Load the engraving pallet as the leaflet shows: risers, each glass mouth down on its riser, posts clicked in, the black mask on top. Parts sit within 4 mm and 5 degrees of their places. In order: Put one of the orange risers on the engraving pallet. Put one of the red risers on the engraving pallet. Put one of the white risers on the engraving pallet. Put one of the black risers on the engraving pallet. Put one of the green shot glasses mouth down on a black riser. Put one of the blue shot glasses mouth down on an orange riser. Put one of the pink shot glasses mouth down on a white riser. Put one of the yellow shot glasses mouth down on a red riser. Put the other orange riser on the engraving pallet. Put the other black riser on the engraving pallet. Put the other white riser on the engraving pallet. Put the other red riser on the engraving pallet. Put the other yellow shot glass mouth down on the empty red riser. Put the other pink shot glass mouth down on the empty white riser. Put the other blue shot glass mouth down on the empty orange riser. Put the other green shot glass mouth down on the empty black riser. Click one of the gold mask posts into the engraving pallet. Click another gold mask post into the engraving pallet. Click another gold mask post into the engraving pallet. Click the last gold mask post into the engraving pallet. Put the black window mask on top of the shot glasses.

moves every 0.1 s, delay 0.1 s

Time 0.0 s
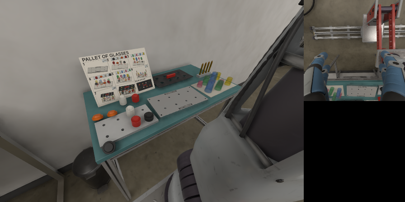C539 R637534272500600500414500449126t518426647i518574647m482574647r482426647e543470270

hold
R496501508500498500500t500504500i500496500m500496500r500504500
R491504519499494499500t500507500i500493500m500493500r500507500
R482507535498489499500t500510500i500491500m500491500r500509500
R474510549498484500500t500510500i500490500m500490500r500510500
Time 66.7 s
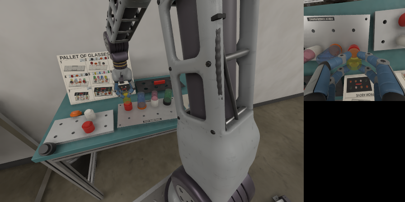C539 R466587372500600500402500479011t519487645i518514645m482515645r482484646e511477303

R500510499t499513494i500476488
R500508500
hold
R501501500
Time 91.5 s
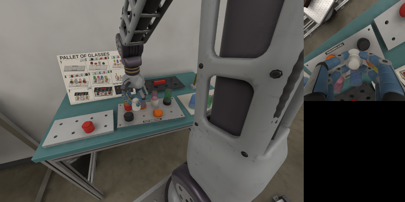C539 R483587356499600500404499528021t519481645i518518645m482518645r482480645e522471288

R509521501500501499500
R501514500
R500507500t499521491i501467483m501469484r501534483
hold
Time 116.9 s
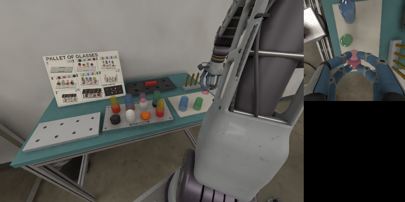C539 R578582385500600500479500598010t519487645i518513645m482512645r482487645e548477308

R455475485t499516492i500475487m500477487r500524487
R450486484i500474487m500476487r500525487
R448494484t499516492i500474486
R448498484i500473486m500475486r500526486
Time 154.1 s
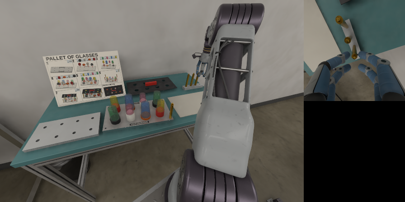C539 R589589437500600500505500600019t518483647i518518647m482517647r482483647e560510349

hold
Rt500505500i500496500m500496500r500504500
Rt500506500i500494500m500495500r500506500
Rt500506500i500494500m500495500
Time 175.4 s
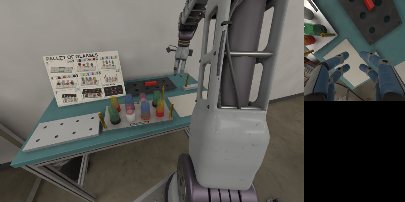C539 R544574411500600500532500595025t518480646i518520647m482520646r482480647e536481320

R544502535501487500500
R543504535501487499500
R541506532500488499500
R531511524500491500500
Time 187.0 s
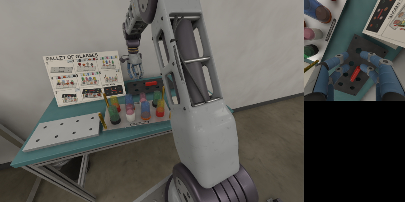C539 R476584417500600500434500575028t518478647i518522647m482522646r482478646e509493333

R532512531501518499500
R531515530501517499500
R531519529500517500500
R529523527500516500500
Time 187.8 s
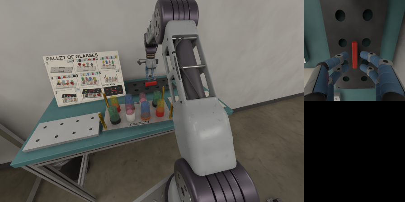C539 R499599438500600500472500596028t518478647i518522647m482522646r482478646e517508350

hold
R499502500
hold
hold
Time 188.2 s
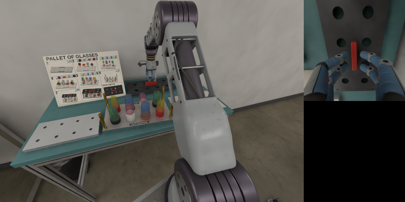C539 R499601439500600500472500596028t518478647i518522647m482522646r482478646e517508351

hold
R500509499t501503500i500497500m500497501r500502501
R500517499t501505499i500493498m500495499r500505499
R500518500t500515494i500478491m500480492r500520492
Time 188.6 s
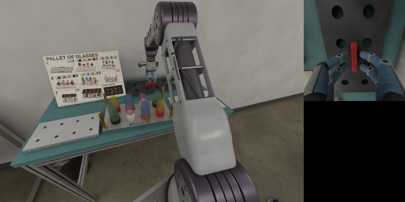C539 R499604439500600500472500596024t518480647i518520647m482521647r482479647e517509351

R500512500t500501500i500499500m500499500r500501500
R500506500i500505502
Rt500495502i500506503m500506503r500495503
Rt500498501m500503501
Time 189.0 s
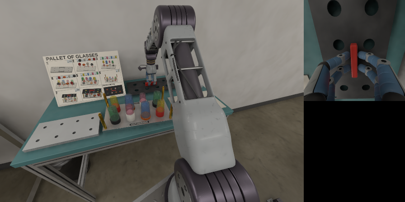C539 R499608439500600500472500596019t519483646i518517646m482517646r482482646e517511352

Ri500501500m500501500r500499500
R500500500t500502500i500498500m500498500r500502500
Rt500505500i500494500m500495500r500506500
Rt500506500m500495500
Rt500505500i500494500m500495500r500506500
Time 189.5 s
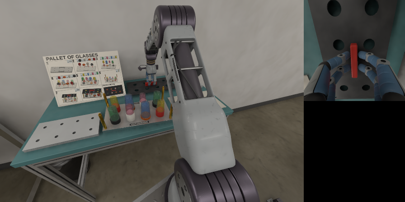C539 R499608439500600500472500596015t519485647i518516647m482516647r482484647e517511353

Rt500500499i500499500m500495500r500501500
Rt500508497i500489496m500490496r500511496
Rt500521490i500471484m500472485r500529484
Rt500532482i500458471m500459472r500543471
R500498500t500533479i500456467m500457468r500545467
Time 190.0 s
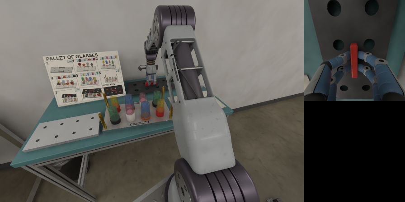C539 R499609439500600500472500596010t519487646i518513646m482513646r482487646e517511352

R500487499r500544468
R501474498
R503460495t500531480
R506452490
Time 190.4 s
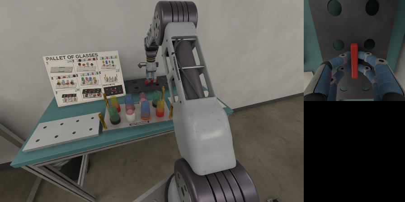C539 R499602438500600500472500596009t519488646i518513646m482513646r482488646e517508351

R510449482
R514455475500501500500
R516463467
R516470461
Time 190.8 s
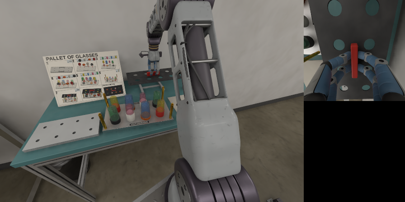C539 R504582429500600501473499596009t519488646i518513646m482513646r482488646e520497341

R514479456499501500500
R512486452499502500500
R506491449
R500494448500502499500
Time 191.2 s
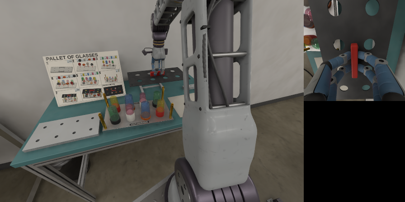C539 R510574409500600500474500597009t519488646i518513646m482513646r482488646e524484323

R492497450
R486497451499501500500
R478498453499501500500
R473498456499502500500
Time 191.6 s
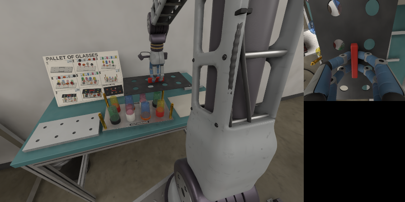C539 R506574387500600500476500597009t519488646i518513646m482513646r482488646e525475304

R467498460
R464499464500501501500
R461501468500501501500
R462504472
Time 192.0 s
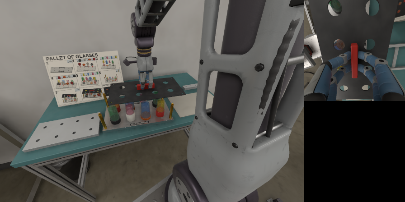C539 R491574370500600501478499598009t519488646i518513646m482513646r482488646e524472292

R472507482499501500500
R485509491
R494508497
R499505499
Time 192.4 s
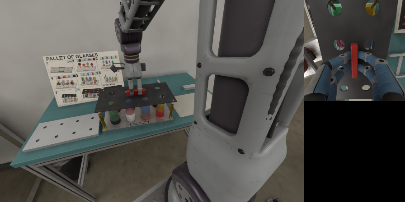C539 R481578363501600500479500598009t519488646i518513646m482513646r482488646e522472290

R500502501
hold
hold
hold
R501500500500499500500
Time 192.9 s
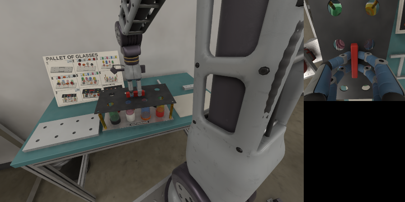C539 R481579363500600500479500598009t519488646i518513646m482513646r482488646e521472290

R501501499
R500503499
R500505499
R500507500
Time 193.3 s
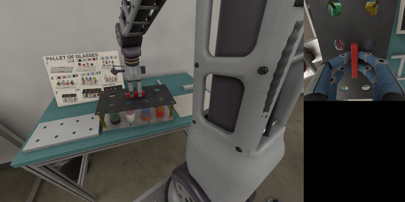C539 R481580363500600500478500598009t519488646i518513646m482513646r482488646e521472291

R500507500
R500504500
hold
hold
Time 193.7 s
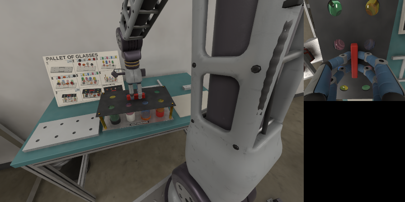C539 R481583363500600500478500598009t519488646i518513646m482513646r482488646e521472292

R500500500t500524487i500464478m500465478r500535478
R500499500t500509497i500486495m500487495r500513495
Rt500499500i500500501m500500501r500500501
Ri500501500m500501500r500499500
Rt500500499
Rt500500499i500500499m500500499r500500499
Rt500498499i500502499m500502499r500498499
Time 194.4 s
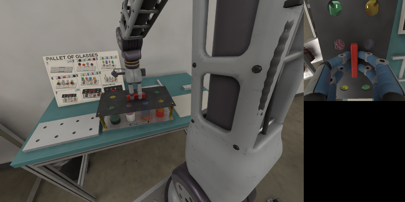C539 R481583363500600500479500598014t519485646i518516647m482515647r482485647e521472292

R500498500t500493500i500506499m500506499r500493499
R500492500t500490501i500510500m500510500r500490500
R501484499t500489500i500511500m500511500r500488500
R501470495t500489500i500511500m500511500r500489500
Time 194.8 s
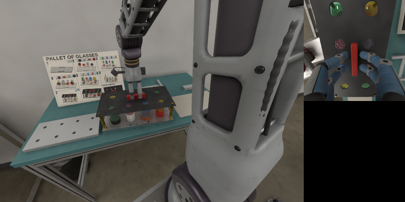C539 R481580363500600500478500598030t519477646i518523646m482523646r482477646e521472291

R502458490t500492500i500508500m500509500r500491500
R504455481
R505460474
R506471472r500499500
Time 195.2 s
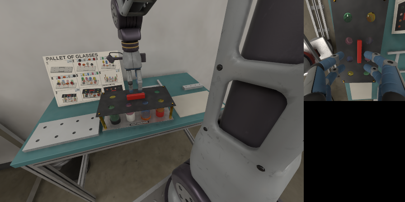C539 R482563357500600500478500598048t519468646i518532646m482532646r482467646e526470282

R505484475i500501500
R503494485
R501499495
hold
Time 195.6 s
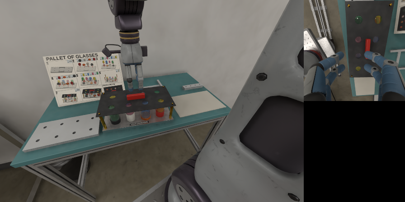C539 R484557348500600500478500598049t519467646i518533646m482533646r482467646e532469271

R500500500
hold
hold
hold
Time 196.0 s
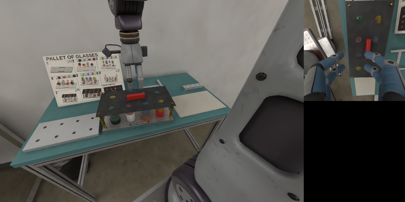C539 R484557348500600500478500598049t519467646i518533646m482533646r482467646e532469271

hold
hold
hold
hold
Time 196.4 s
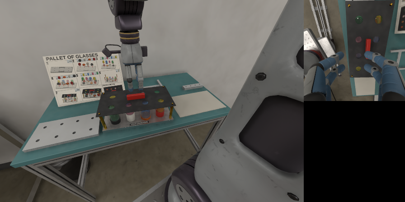C539 R484557348500600500478500598049t519467646i518533646m482533646r482467646e532469271

done
